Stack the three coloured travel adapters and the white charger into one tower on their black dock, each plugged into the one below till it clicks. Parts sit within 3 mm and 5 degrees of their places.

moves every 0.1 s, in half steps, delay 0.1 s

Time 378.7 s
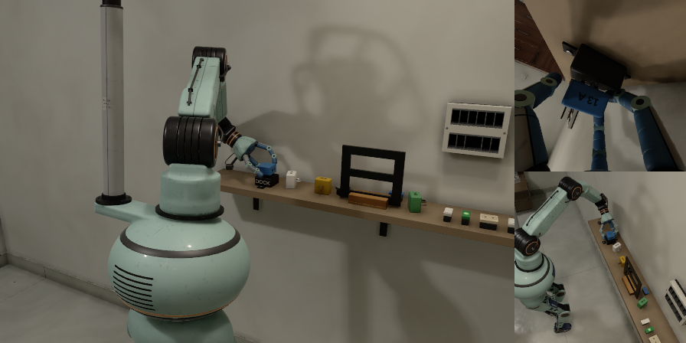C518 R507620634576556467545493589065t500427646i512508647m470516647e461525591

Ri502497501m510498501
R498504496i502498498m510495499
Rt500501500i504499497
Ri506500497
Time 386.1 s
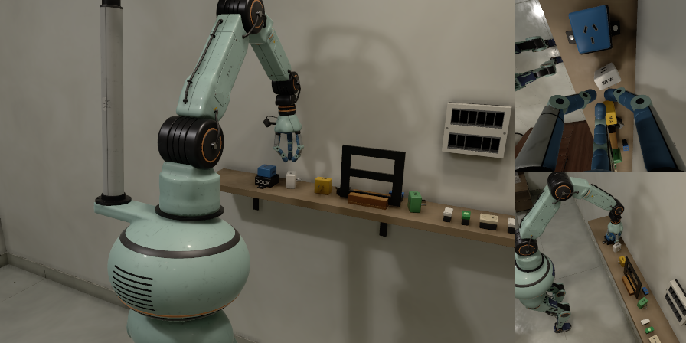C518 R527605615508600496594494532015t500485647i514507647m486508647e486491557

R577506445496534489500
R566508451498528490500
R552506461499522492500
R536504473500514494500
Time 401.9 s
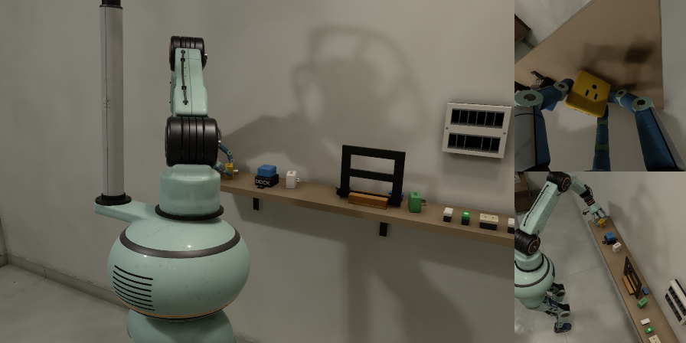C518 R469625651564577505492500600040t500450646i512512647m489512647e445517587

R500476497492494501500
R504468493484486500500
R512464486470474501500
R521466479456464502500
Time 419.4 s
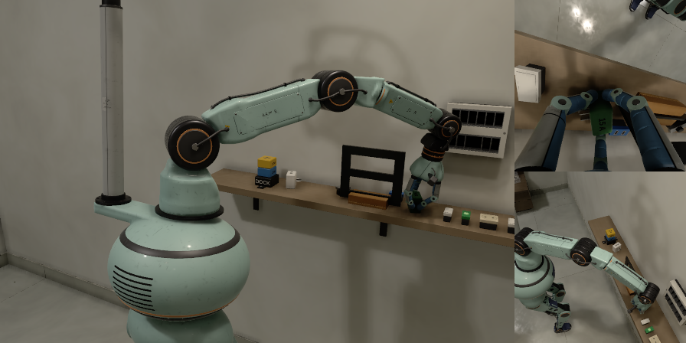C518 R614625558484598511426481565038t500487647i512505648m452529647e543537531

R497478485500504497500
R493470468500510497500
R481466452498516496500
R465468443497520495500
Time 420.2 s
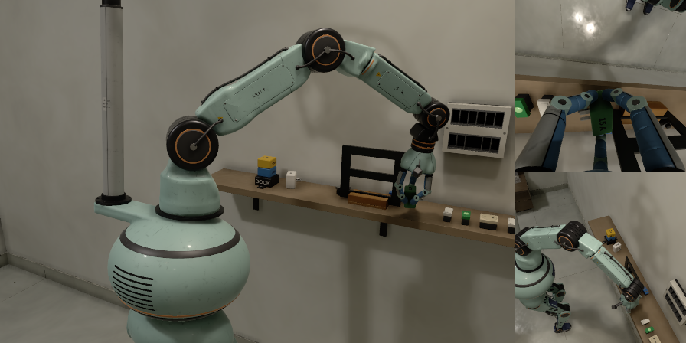C518 R602615544492599511439486578038t500487647i512505648m452529647e532510525

R400492524496510502500
R402496534497508503500
R402498543499508504500
R409500548500506503500
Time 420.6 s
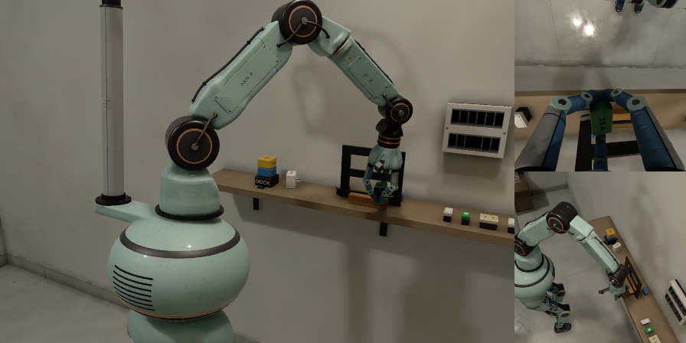C518 R577613549493599510446488583038t500487647i512505648m452529647e515494529

R409502553500506503500
R412502556500508503500
R416506560500508503500
R424508564503508503500
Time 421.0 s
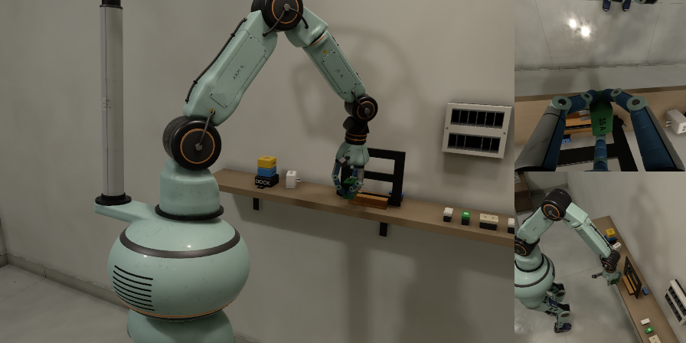C518 R557614561493599510451487586038t500487647i512505648m452529647e505488534

R434512573505510504500
R450514576505514504500
R474518573506516502500
R493522566506518502500
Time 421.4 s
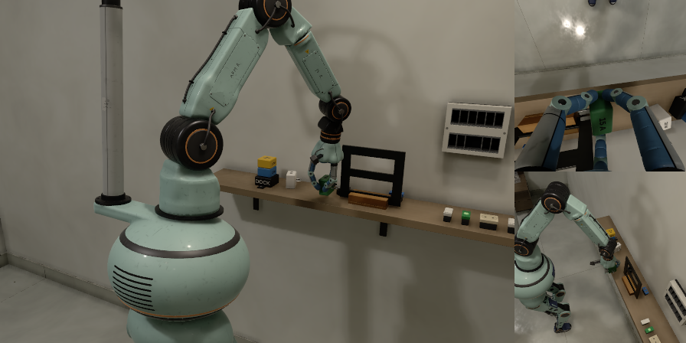C518 R544616576492599513459485590038t500487647i512505648m452529647e501488540

R504522548506514502500
R507520532506510502500
R505514515
R502510504
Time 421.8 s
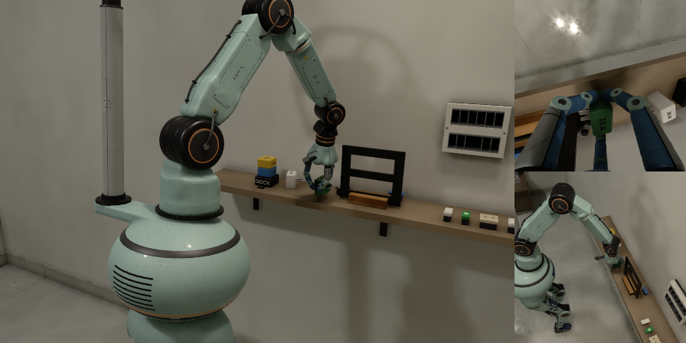C518 R545621586492598517468481593038t500487647i512505648m452529647e504492545

R500504500
hold
hold
R501506498499500502500
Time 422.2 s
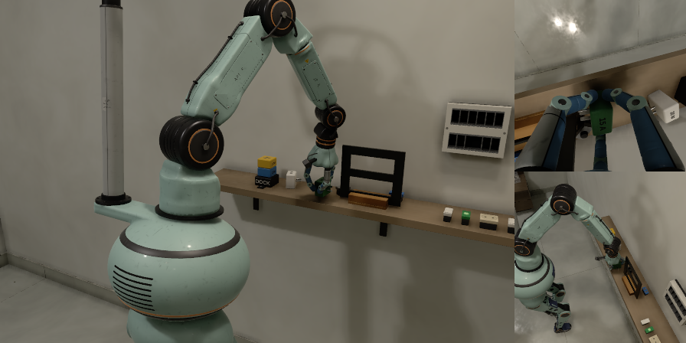C518 R545622586492598518468481593038t500487647i512505648m452529647e504493545

R503514500497500503500
R502516501497500503500
R500512500497500503500
R500508500
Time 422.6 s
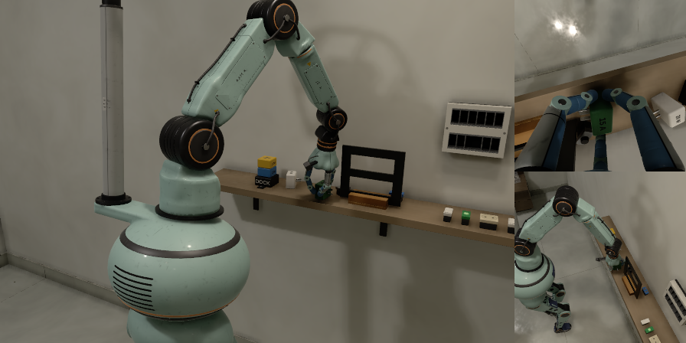C518 R545625586490598516469482593038t500487647i512505648m452529647e506495546

R500508500499500502500
hold
hold
Rt500489500i511506500m495503501
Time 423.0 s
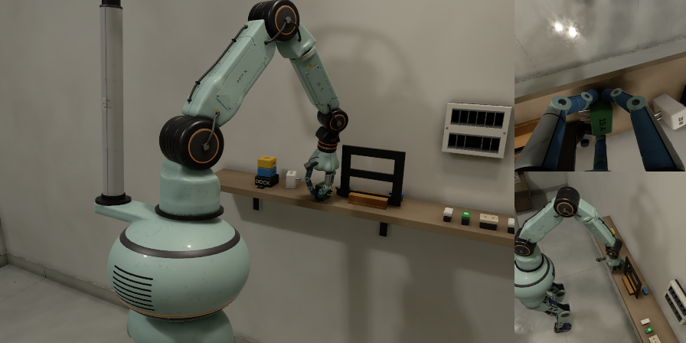C518 R545625586489598515469482593038t500488647i511505648m452529647e507496547

Rt500485498i510506499m485509499
Rt500487495i510506498m481511496
Rt500489498i508505499m484509497
Rt500498502i503503501m496502500
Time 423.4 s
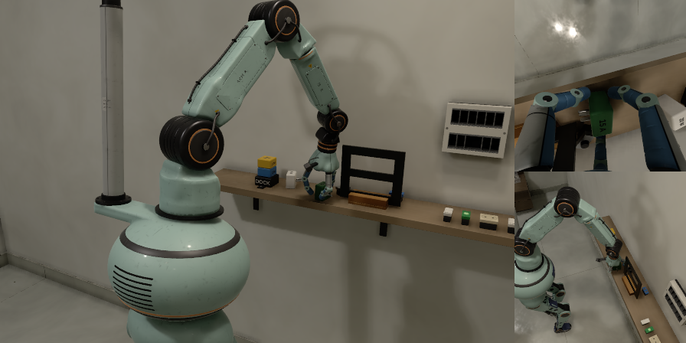C518 R545626586489598515469482593066t500474644i521511646m437537645e507496547

Rt500502503i500501501m503497502
hold
Rt500503501
Ri499500500m502499500
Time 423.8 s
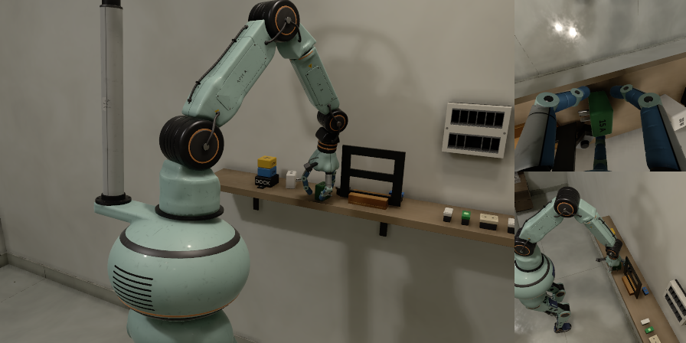C518 R545626586489598515469482593066t500475647i522512647m438536647e507496547

Rt500501500m501499500
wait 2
R500490500
R500478500
R496460499497494500500
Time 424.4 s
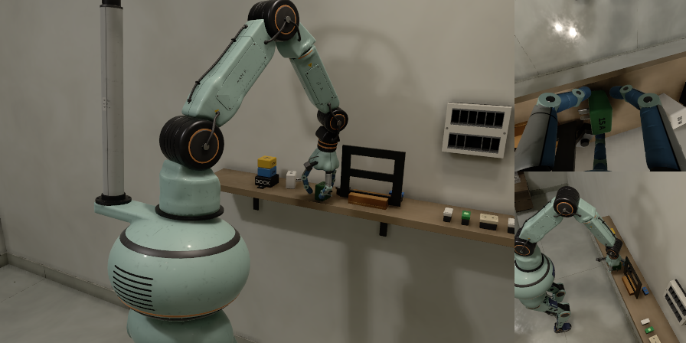C518 R545624586489598515469482593065t500475647i522513647m438535647e506495546

R490446499494484500500
R481442497489468501500
R474448496480454501500
R471460496473440501500
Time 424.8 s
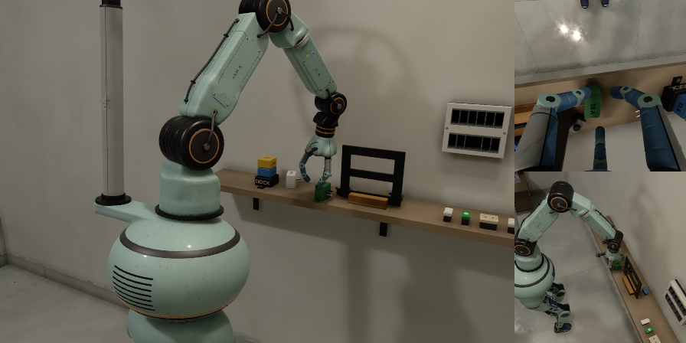C518 R542613585487599507453488588065t500475647i522513647m438535647e501491544

R473476498469432499500
R477488502466430500500
R482496508464430498500
R484502513466428497500
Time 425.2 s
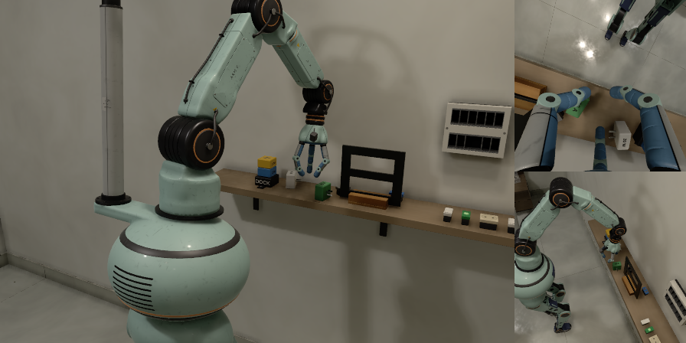C518 R537608584494596474413507548065t500475647i522513647m438535647e496492552

R484506515467430498500
R486510517467430498500
R490512518469428497500
R491512519470428498500
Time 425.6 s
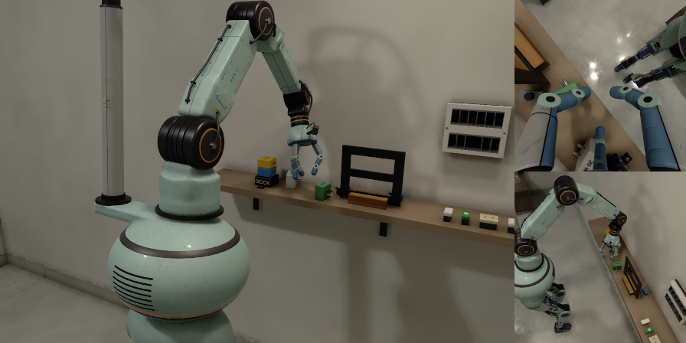C518 R535610587516587453401515493065t500475647i522513647m438535647e491496562

R494514519472430499500
R498518517472432499500
R501520514472434499500
R502520513476444500500
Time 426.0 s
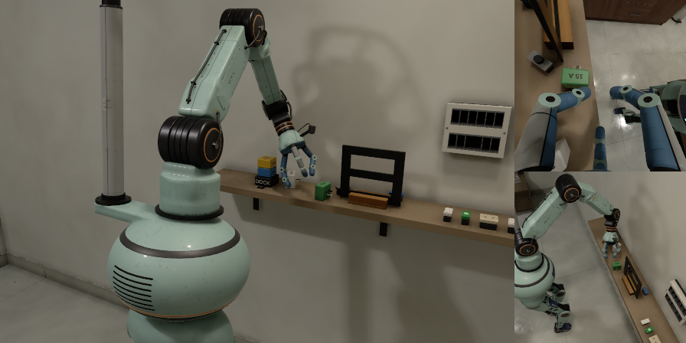C518 R535612591539577450416509447065t500475647i522513647m438535647e487500567

R502518510480454501500
R502512504487472500500
R502506501493484499500
hold
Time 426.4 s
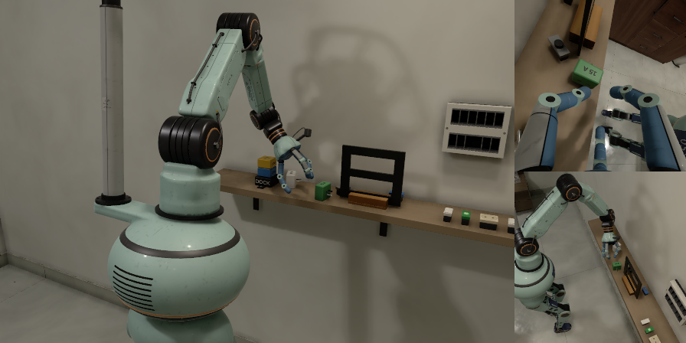C518 R535615593554571454435500424065t500475647i522513647m438535647e484502571

R500502500500498500500
hold
hold
Rt500487500i492495500m508495500
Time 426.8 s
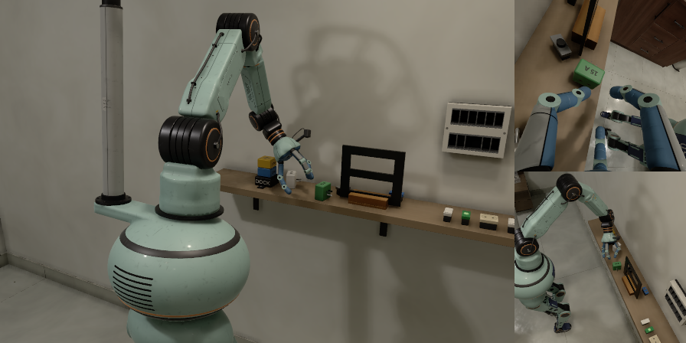C518 R536616593555570455436500423065t500475647i522513647m438535647e484502572

Rt500470501i490494500m524486502
Rt500464501m523487502
Rt500471499m518490502
Rt500480499m516491502
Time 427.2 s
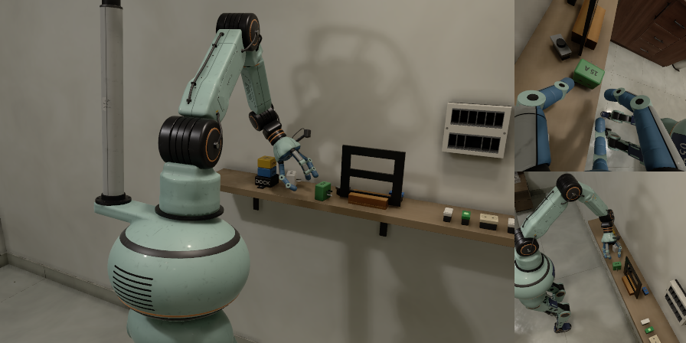C518 R536616593555571455436500423064t500439648i512507647m461522649e484502572

Rt500487499m516491501
Rm517490499
Rm518490497
hold
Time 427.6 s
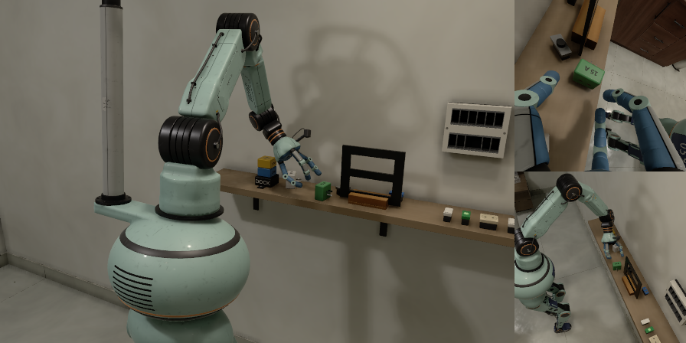C518 R536616593555571455436500423059t500427647i512507647m478513649e484502572

hold
hold
R505506494t500499500
R510514488
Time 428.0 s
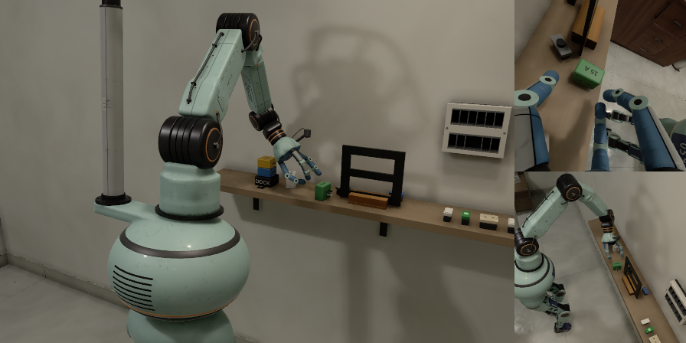C518 R536616592555571455436500423052t500426647i512507647m488507647e484502571

R513518482t500499500
R513520482
R515520486
R518520489
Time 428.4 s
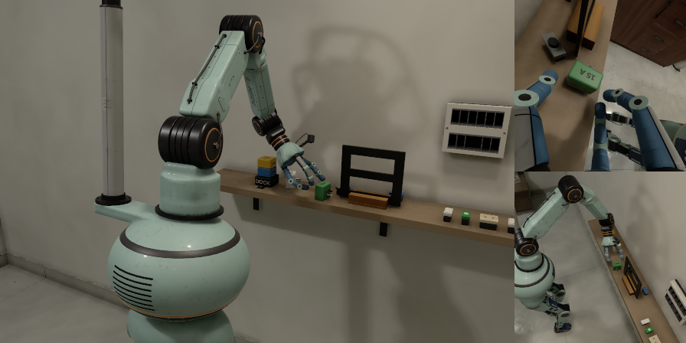C518 R538620589554571455436500423053t500425647i512507647m488507647e486504572

R518520489
R516518490
R515516492
R512514495
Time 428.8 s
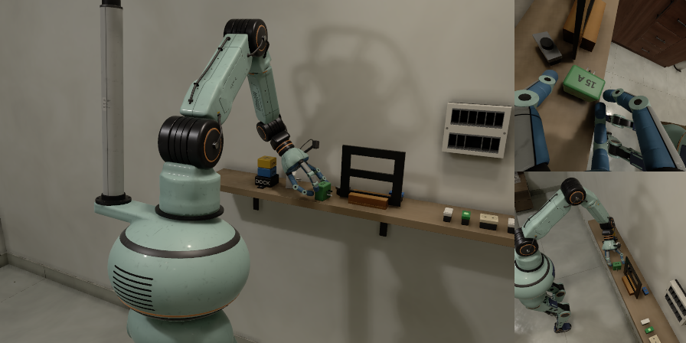C518 R543624587554571455436500423053t500425647i512507647m488507647e490507573

R510510498
R507506498
hold
hold
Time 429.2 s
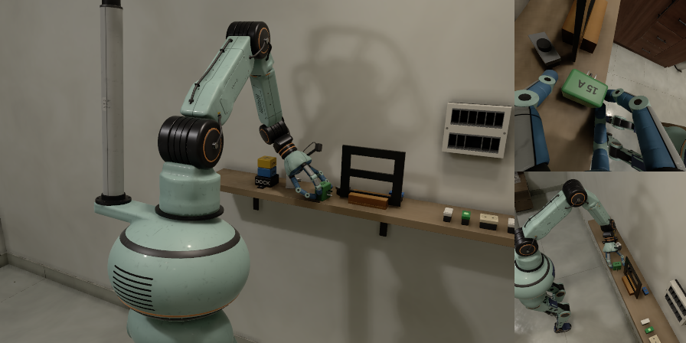C518 R544626586554571455436500423053t500425647i512507647m488507647e491508573

hold
Rt500521502
hold
Rt500519500
Rt500515498
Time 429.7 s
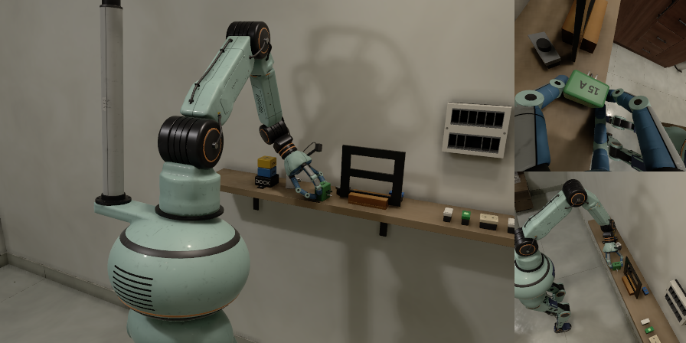C518 R544626586554571455436500423041t500443648i512508647m488508647e491508573

Rt500516497m501497499
Rt500519496i500496499m501494498
Rt500522496i500492498m501490497
Rt500525495i500488497m502486495
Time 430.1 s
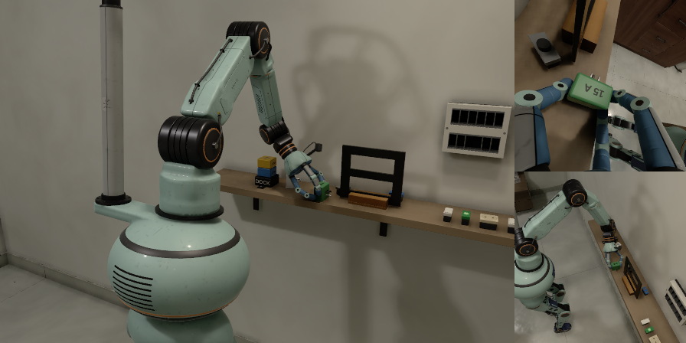C518 R544626586555571455436500423041t500449646i512511647m488512648e491508573

Rt500529494i499484496m502482494
Rt500530494i498483495m504481493
hold
hold
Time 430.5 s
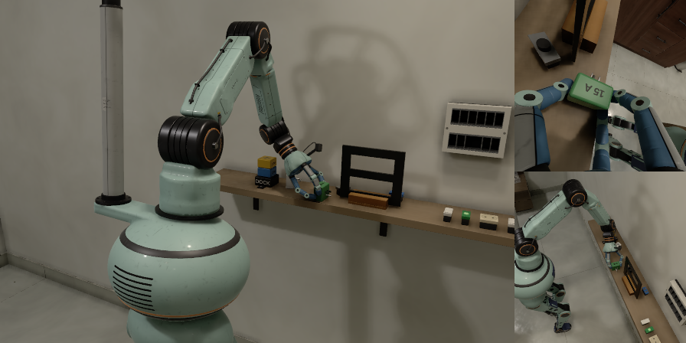C518 R544626586554571455436500423040t500449646i512511647m488511647e491508573

R499494502
R497486503501500498500
R493476508507506495500
R488468514512514492500
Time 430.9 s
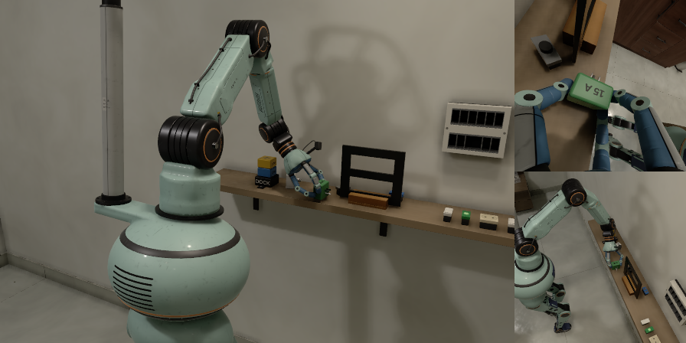C518 R543623587555571455435502424040t500449646i512511647m488511647e490506572

R482464521522528484500
R478466529529540475500
R474468536537548469500
R472470539542554467500
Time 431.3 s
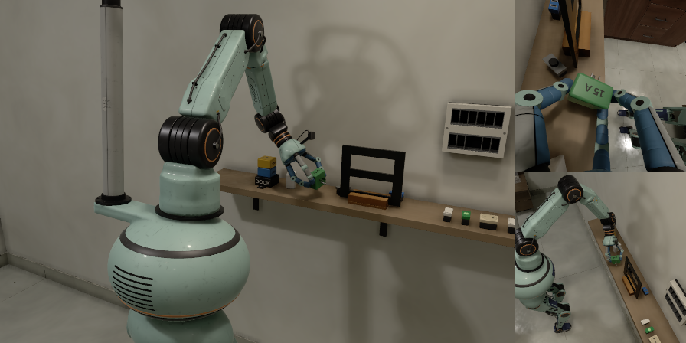C518 R539616593555571456420529448040t500449646i512511647m488511647e485502571

R472470539543554468500
R470468540544556467500
R469470539543554466500
R468470541546554465500
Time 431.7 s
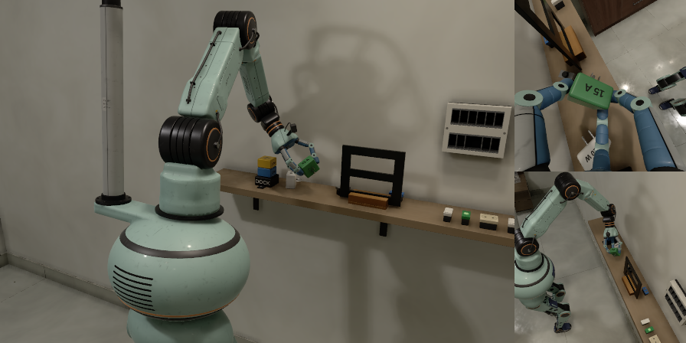C518 R533610601554572457418556491040t500449646i512511647m488511647e482501571

R468468541544554467500
R468468541543554468500
R469470539544554467500
R466470539547556467500
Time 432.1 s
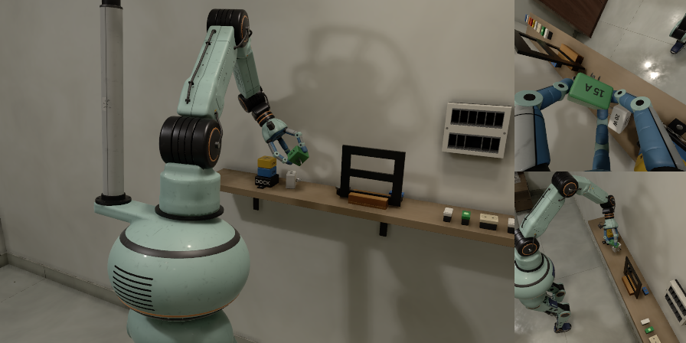C518 R525602611556573460445568548040t500449646i512511647m488511647e476500572

R465470538547554467500
R463470537546554468500
R463476534546554468500
R463482534546552468500
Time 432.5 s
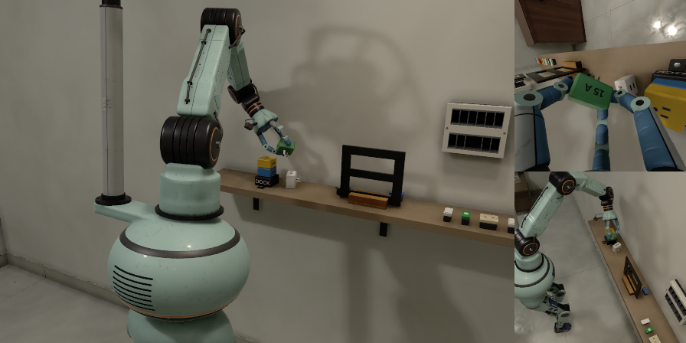C518 R517596619557573463489552585040t500449646i512511647m488511647e471499572

R460488534546552468500
R461494533545550470500
R467502529540546472500
R471508525535540475500
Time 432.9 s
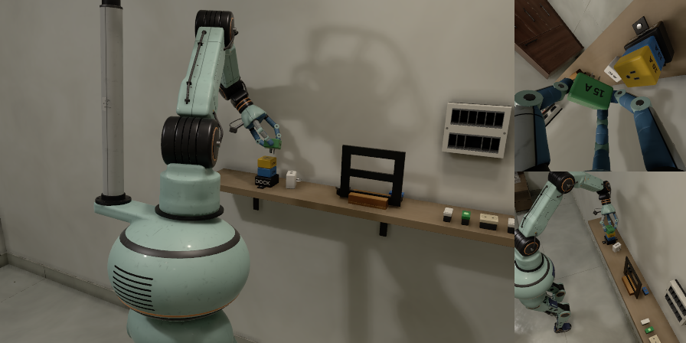C518 R509594625560572465527523593040t500449646i512511647m488511647e468500574

R479508519527530481500
R484506513519520487500
R491502508511512494500
R495502503507506498500
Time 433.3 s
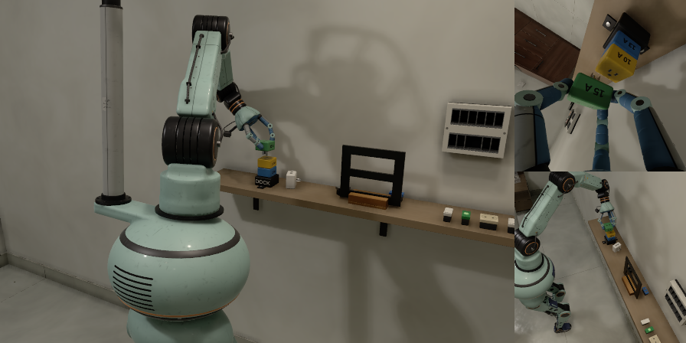C518 R505596629562571465548501588040t500449646i512511647m488511647e465504578

hold
hold
hold
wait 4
R505502507501498498500
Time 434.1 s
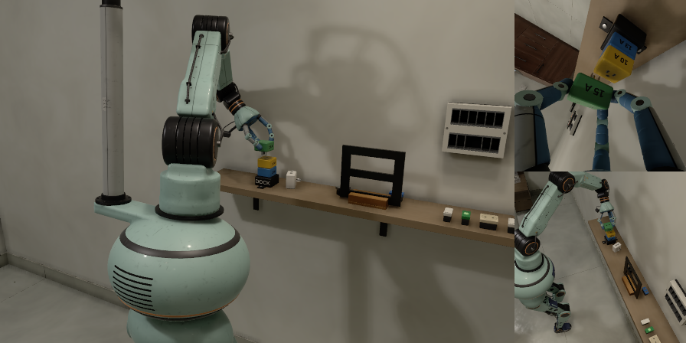C518 R505596629562571466549500587040t500449646i512511647m488511647e465504578

R508504512505498497500
R511504515507498498500
R511504515507496498500
R508504512
